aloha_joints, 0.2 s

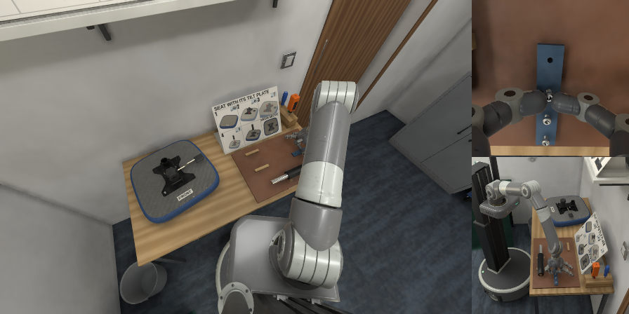R joints 9 63 -12 82 9 42 -72, 664 -178 37, 3 2 -100, 86 51 3, 3, tips 0 -16 158, 30 120 161, 0 11 160, -30 118 163. Torso joints 856. Base. Head 5 57. Camera 10 163 931, 54 5 -84, 9 -100 0
[0.158, 1.094, -0.206, 1.432, 0.163, 0.731, -1.261, 0.02, 0.000, -0.016, 0.158, 0.030, 0.120, 0.161, 0.000, 0.011, 0.160, -0.030, 0.118, 0.163, 0.856, 0.000, 0.000, 0.000, 0.088, 1.003]

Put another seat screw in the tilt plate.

[0.155, 1.075, -0.208, 1.441, 0.156, 0.743, -1.262, 0.00, 0.000, -0.011, 0.157, 0.030, 0.112, 0.167, 0.000, 0.005, 0.158, -0.030, 0.112, 0.167, 0.856, 0.000, 0.000, 0.000, 0.088, 1.003]
